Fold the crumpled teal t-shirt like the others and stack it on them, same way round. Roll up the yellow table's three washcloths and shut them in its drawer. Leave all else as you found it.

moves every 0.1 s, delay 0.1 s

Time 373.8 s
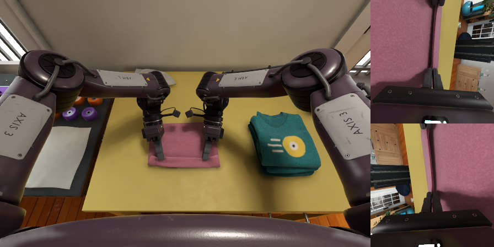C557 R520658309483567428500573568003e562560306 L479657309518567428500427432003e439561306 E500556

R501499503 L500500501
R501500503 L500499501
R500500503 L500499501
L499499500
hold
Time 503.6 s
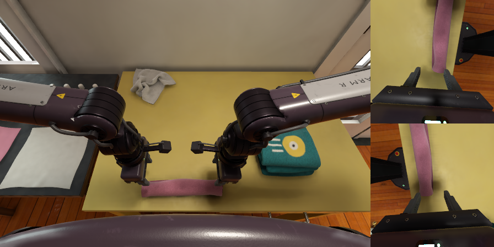C557 R526638291490599500500500600059e601541293 L472637292510599500500500400060e397543288 E500556

R504485510 L496485510
hold
hold
L500500499
hold
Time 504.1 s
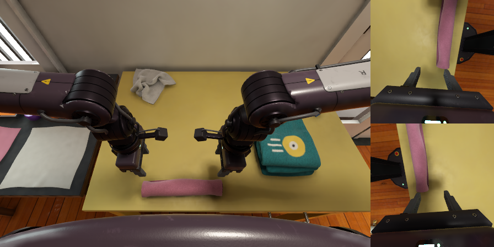C557 R528632295490599500500500600059e603537290 L471632295510599499500500400060e395539286 E500556

B506499500
B516497500
B526494500
B535492500
B542491501
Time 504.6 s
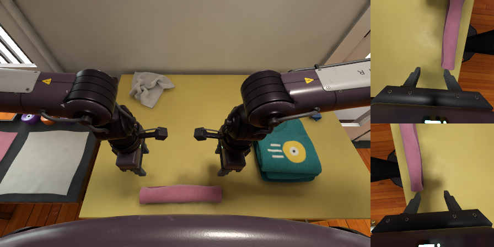C556 R528632296490599500500500600059e603537291 L471632296510599500500500400060e395539287 E500556

B544491501
B543491500
B541491500
B535492501
B526494501
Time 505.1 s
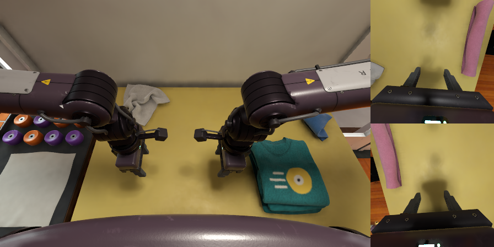C557 R528632295490599500500500600059e603537289 L471632295510599499500499400060e395539285 E500556

B516497500
hold
hold
hold
hold
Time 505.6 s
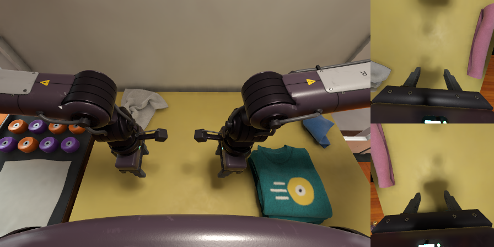C557 R528632295490599500500500600059e603537290 L471632295510599500500500400060e395539286 E500556

hold
hold
hold
hold
hold
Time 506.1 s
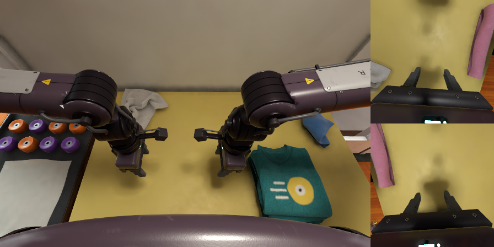C557 R528632295490599500500500600059e603537290 L471632295510599499500499400060e395539286 E500556

hold
L496502510500493500497
L492504520500487501496
L491505524499485501500
L491505523499484501496
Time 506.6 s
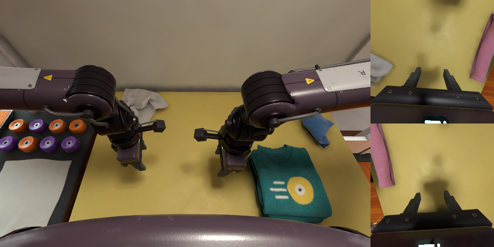C557 R528632295490599500500500600059e603537290 L468634301510600500513499401056e394540285 E500556

L491505523500484501500
L491505523500485501500
L491505523500485501500
L491505523500485501496e504501504
L492505523500484501500e505500505
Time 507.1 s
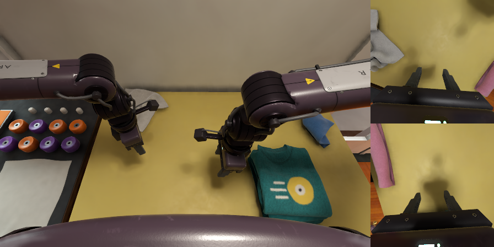C557 R528632295490599500500500600059e603537290 L463637315508600502541498409050e394543286 E500556

L492505523500484501500
L492505523500485501500
L491504523500485501496
L491504523500485501500
L491505523500485501500
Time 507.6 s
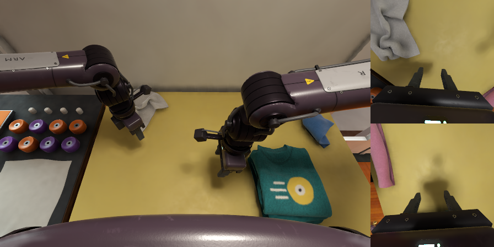C557 R528633295490599500500500600059e603537290 L458640329505600503569499427046e397544289 E500556

L491505523500484501500
L491505522500484501496
L491505523500485501500
L492504523500485501500e512502509
L492504523500485501500e512503509
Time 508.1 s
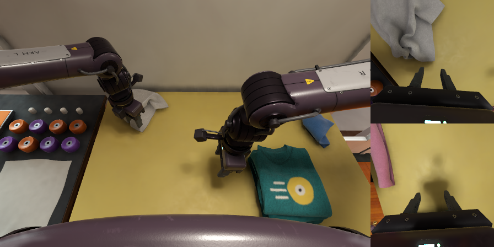C557 R528632295490599500500500600059e603537290 L453643341503600503586499448042e401547292 E500556

L492504521500486501500e511503508
L495503512500491500500
L498500503501497500497
L500498499501500500497
L500498499500500500497
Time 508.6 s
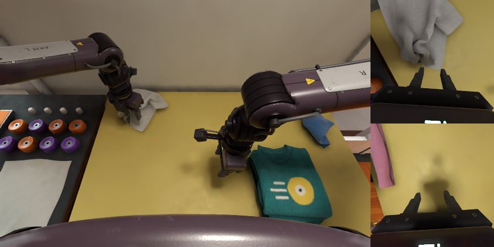C557 R528632295490599500500500600059e603537290 L451645349501600503593500463042e405547294 E500556

L500499499500500500497
hold
hold
hold
L508511498501503502500
L515522497501505504496
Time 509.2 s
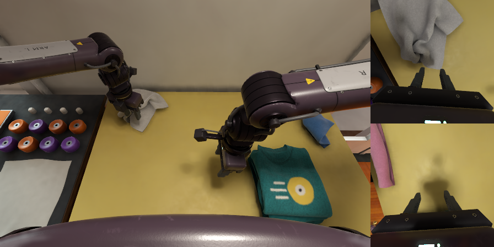C557 R528632295490599500500500600059e603537290 L451645349501600503593500463039e405547294 E500556

L518526497501506505500
L517525497501505505500
L510523497501503503500
L503519498
L499510499
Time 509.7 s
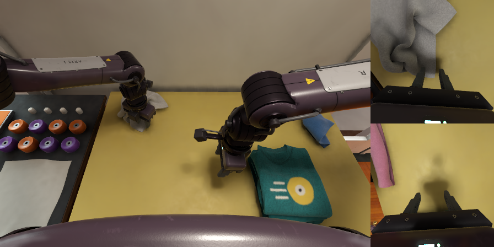C557 R528632295490599500500500600059e603537290 L458659348494600505589507455035e414555300 E500556

hold
L500499499
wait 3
L500500499
hold
L500500499500500500494
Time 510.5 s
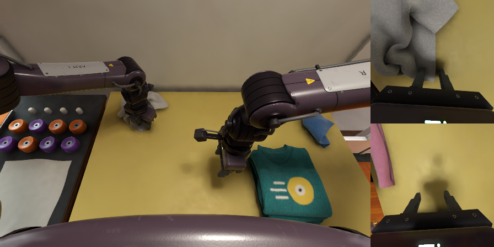C557 R528632295490599500500500600059e603537290 L458661348494600505589507455035e415556300 E500556

L499500500
L498501500500500500489
L497500500
L497500500500500500490
L497500501500500500490
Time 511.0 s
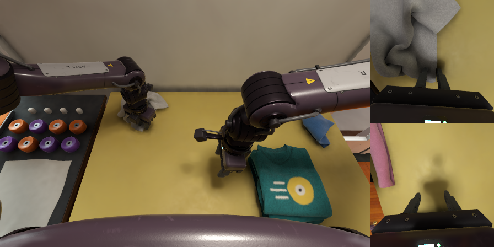C557 R528632295490599500500500600059e603537290 L457661348494600505589507455017e414556300 E500556

L497501500500500499495
L497501500
L497500500500500500495
L497501500500500500495
L498501500
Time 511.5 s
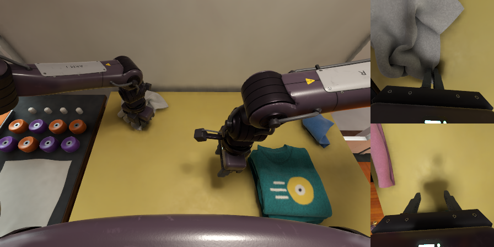C557 R528632295490599500500500600059e603537290 L456661349495600505589507455005e414556300 E500556

hold
hold
L499501498500500501490
hold
hold
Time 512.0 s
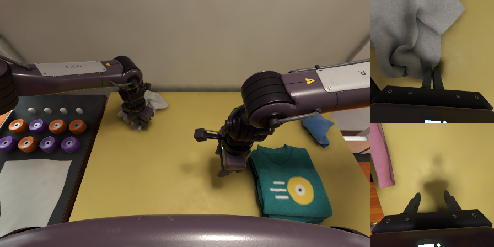C557 R528632295490599500500500600059e603537290 L456661349494600505589507455005e414556300 E500556

R494501513500500500491 L499496494
R488503528500500500488 L499491489
R482504533500498501500 L498492487502502497500
R479504532501495501485 L497496485504504495500
R477503532502494501500e474501515 L497498482506505494500
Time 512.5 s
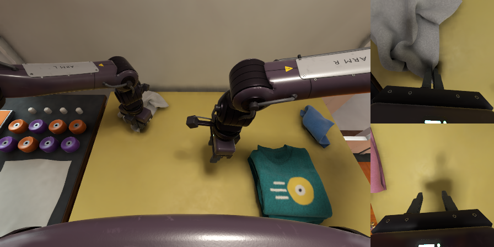C557 R522634307489599499498500600044e598538293 L455659345497600507588506454005e409554297 E500556

R477503532502494501500e474500514 L498498482506506493500
R478504533502495502500e475502512 L498498482506506493500
R478504533501495502496 L498498482506505493500
R478503533501494501500 L498497483506505494500
R478503532502495501500 L498497483506505494500
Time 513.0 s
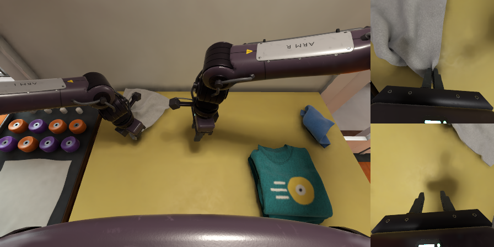C557 R508636328487599500485498599040e581539302 L454658335512597520583501445005e392554284 E500556

R476505530501497501500 L498499482
R474506530501499501497 L499500481501501499500e492499491
R473507530 L499500482e495498494
R473507529 L499499483e495498494
R473507528 L499499482e493500493
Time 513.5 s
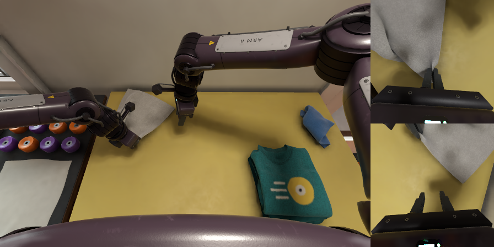C557 R493640345486599501483497598037e562543306 L453658325515596522582500443005e386554276 E500556

R475506526 L499499483
R486503516 L500499490
R497500504 L501499496
R502499500
L502499499
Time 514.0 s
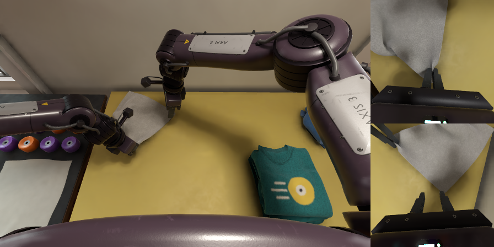C557 R487642352486599501483497598037e551546306 L453658321515596522582500443005e384555274 E500556

hold
hold
R500503501501493499500
R500508503501486499500
R499510504501483499500
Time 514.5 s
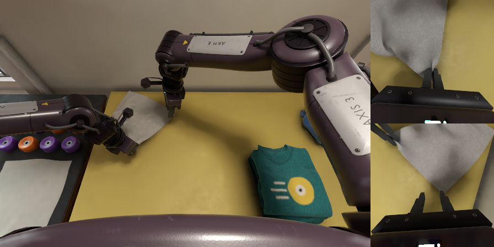C557 R486644354487599500473496596037e548547306 L453658321515596522582500443005e384555274 E500556

R499510504502483499500
R499509503502483499500
R499509503502483499497
R500509504502484499500
R500510505502484499500e484515495
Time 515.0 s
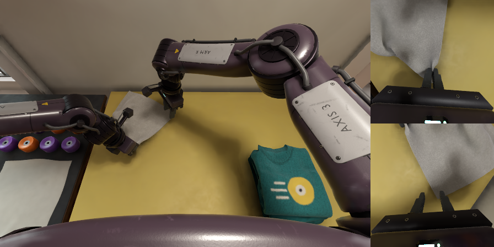C557 R485649356489599499445494584037e542549305 L453658321515596522582500443005e384555274 E500556

R500509505502484499500e484518496
R499510503502484499500e484517494
R500510503502484499500
R500510503502485499500
R500513502502491499500
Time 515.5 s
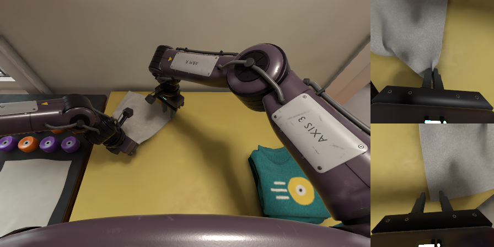C557 R484656359491600499421494561034e533557302 L453658321515596522582500443005e384555274 E500556

R500516499501497500500
R501510498
R502502498
R502499498
hold
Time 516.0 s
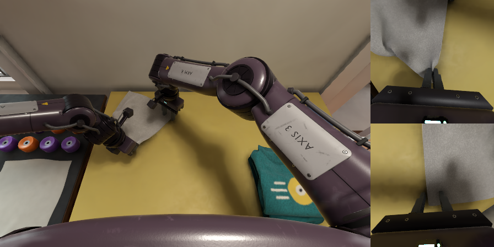C557 R484661360491600500419493558034e531561301 L453658321515596522582500443005e384555274 E500556

hold
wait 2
R503499497
R504499497
hold
hold
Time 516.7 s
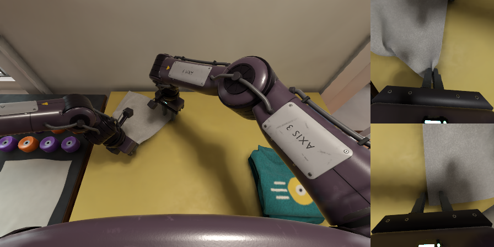C557 R484661360491600500419493558034e532560301 L453658321515596522582500443005e384555274 E500556

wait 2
R501501497
R501503497
R501503498
R502502498500500500495
hold
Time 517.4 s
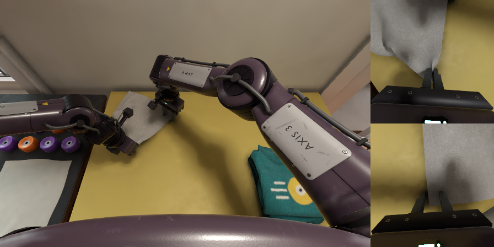C557 R484662360491600500419493558034e531561301 L453658321515596522582500443005e384555274 E500556

hold
hold
hold
hold
R502501498500500500490
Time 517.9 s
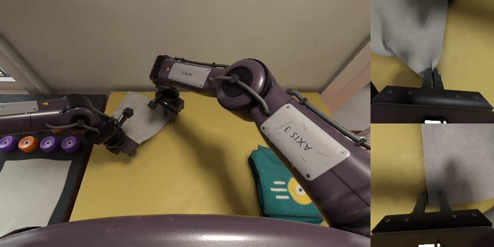C557 R484662360491600500419493558029e531562301 L453658321515596522582500443005e384555274 E500556

R502501498500500500490
R503501497500500500504
hold
R503502497500500500497
hold
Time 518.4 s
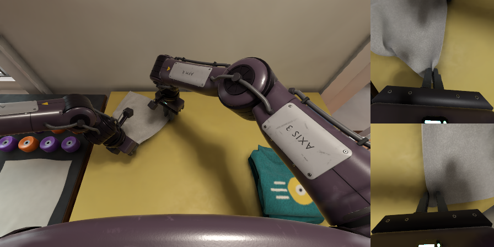C557 R484661360491600500419492558021e532561302 L453658321515596522582500443005e384555274 E500556

R502501497
hold
R502502497499500499500
hold
R502502497500500500493
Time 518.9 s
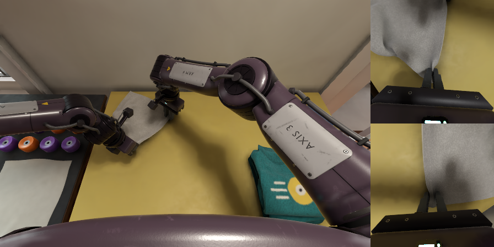C557 R484661360491600500419493558017e531561301 L453658321515596522582500443005e384555274 E500556

hold
hold
hold
R503502496499500499495
R503502496499500499495
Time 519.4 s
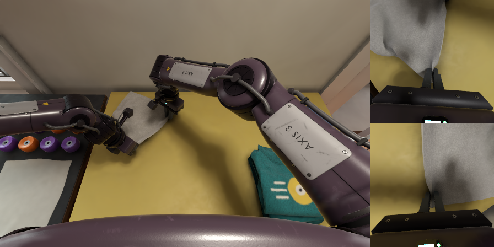C557 R484661360491600501419492558005e531561301 L453658321515596522582500443005e384555274 E500556

hold
hold
hold
R503503496500500500490
hold
R504502496
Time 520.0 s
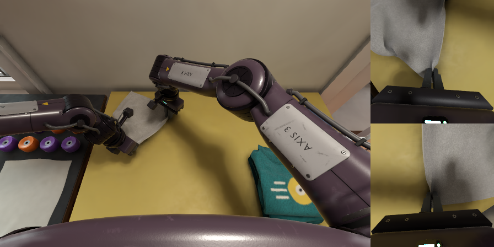C557 R484661360491600501419492558004e531561301 L453658321515596522582500443005e384555274 E500556

hold
hold
hold
R503503497
hold
hold
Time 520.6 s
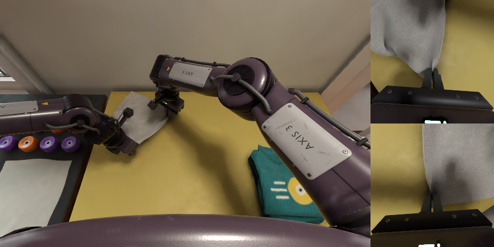C557 R484661360491600501419492558004e531561302 L453658321515596522582500443005e384555274 E500556

hold
R506494494498504499500 L502494500500504502500
R508485492497507499500 L502489500500507504500
R508479493498507500500 L503486499500508504500
R510476493498508500500 L503485499499509504500
R514474493498510500500 L504479505499511504500
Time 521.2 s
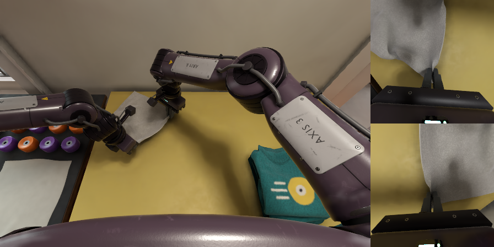C557 R486656358492600499423494564004e536556303 L453654321513597521577503436005e385553275 E500556

R518471493498512500500 L505473510498512503500
R520469493498514501500 L506470513497513502500e509483510
R521469493498514501500 L506469513497514502500e511482511
R521470494498513501500 L506469513498514502500e511484510
R520470494498513501500 L506470513498513502500
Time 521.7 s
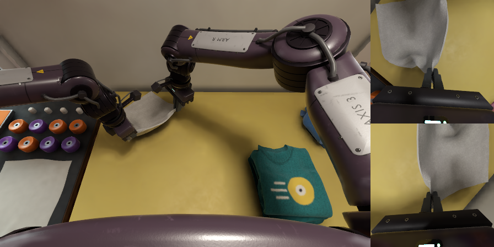C557 R496639355490599498442496582004e555544306 L456638327513598513557504418004e389543280 E500556

R519469495498514500500 L508470515498513502500
R520469496499514500500 L510469518499514503500
R520470497500514500500 L511469519499514503500
R521470498500513500500e516481494 L513469519499513502500
R520470497499513500500e513477492 L513470519500513502500e524479513
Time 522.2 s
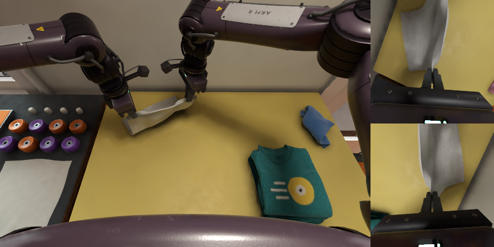C557 R506622353489599499466497594004e569534304 L460621337511599507534503406004e398535287 E500556

R519469496500514500500e513477491 L512469518500514502500e527472511
R518468495500514500500e513477490 L512467517500514501500e526474508
R517467494501513500500e512476488 L513467516501513501500e525475505
R516466493501513500500e512477487 L513467516502513501500e526475503
R515469491501513500500e512483488 L512469513502513500500e523480502
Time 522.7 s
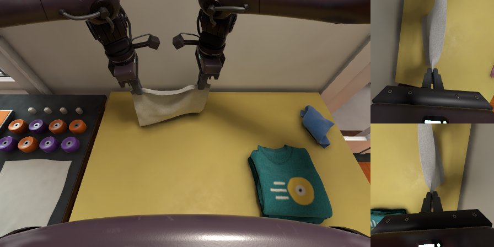C557 R515607352489599502488496599004e576523298 L466606347510599505512504401004e409523289 E500556

R509488485502508500500e514494492 L508487499502508500500
R503508479503503500500 L502507484503502500500
R499516477503500500500 L499516477504500500500
R498517476503500500500 L499518476503500499500
R499521475502500500500 L500522474502501499500
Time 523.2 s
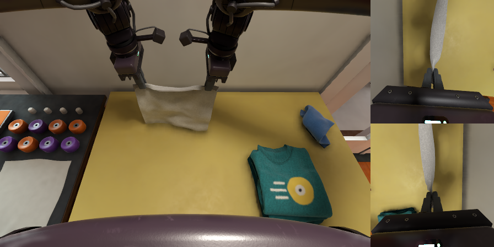C557 R519604342489599508500491600004e587521293 L469603343510599509500509400004e407520287 E500556

R501525473502500500500 L500525473502500500500
R501527473 L501527473502500500500
R501528472502500500500e507510501 L500527472502500500500
R501528472502500500500e507513502 L500527472502500500500
R500527472502500500500e506518504 L500528472
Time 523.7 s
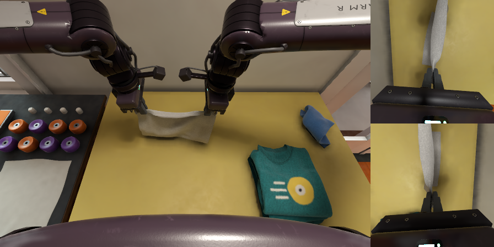C557 R519619328490599512500488599004e592528294 L469618329511599513500513401004e399527285 E500556

R500527473 L500528472502500500500
R500527474502500501500 L500527473
R500525475 L500525474501500500500
R501524475501500500500 L500523476
R500523476 L500523477501501500500
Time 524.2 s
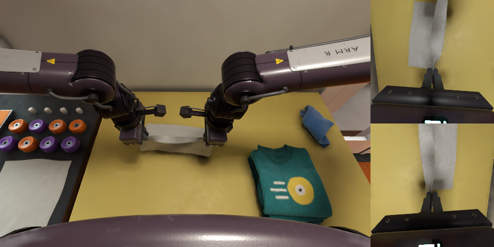C557 R519632315489598515500485599004e594535296 L469631316511598515500515401004e397533286 E500556

R500523477 L500524477
R500523477501500500500e493513506 L500523477501500500500
R500523477e492512506 L501523476
R501523476501500500500 L501523476501500500500
R501523477 L500522477e498524502
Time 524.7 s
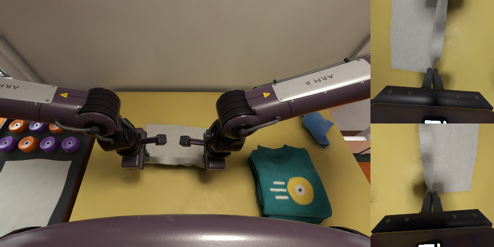C557 R519646303489598516500484599004e591542299 L469645304511598516500516401004e397541288 E500556

R500519479500500500500 L500519480500500500500e497524501
R500516481499500500500 L500516481499500500500
R500515483498500500500 L500514482498500500500
R501514483497500500500 L501514483497500500500e500515500
R501511485495500500500 L500512485495500500500
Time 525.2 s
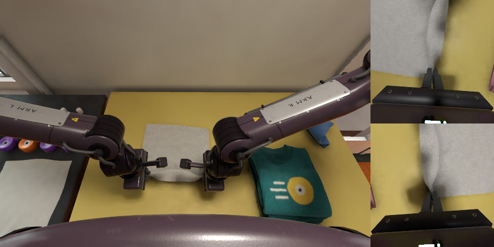C557 R519657291489598514500486599004e588552301 L469656292511598514500514401004e397553289 E500556

R500509488493500500500 L500509488493500500500
R500505493495501500500 L500504493
hold
L500499498499501500500
hold
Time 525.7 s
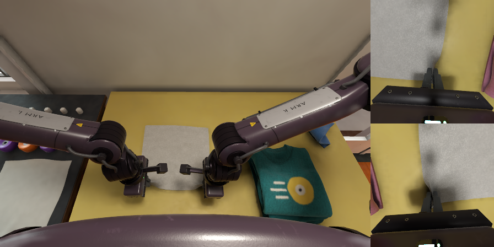C557 R519660287489599506501494600004e588554301 L469659288511599507500507400004e397554289 E500556

hold
L501500500
hold
R500500500
R499500500
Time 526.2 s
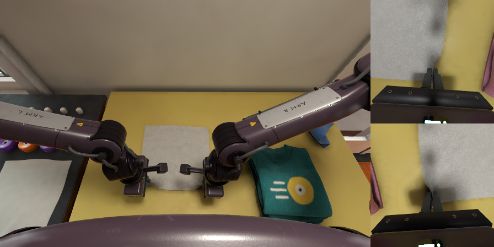C557 R519660287489599507501494600004e588554301 L469660288511599506499507400004e397555289 E500556

hold
hold
hold
R500499498499500500510 L499499497500499500510
R499498497499499500512 L498499496499499500512
R498497496499499500500 L498499495
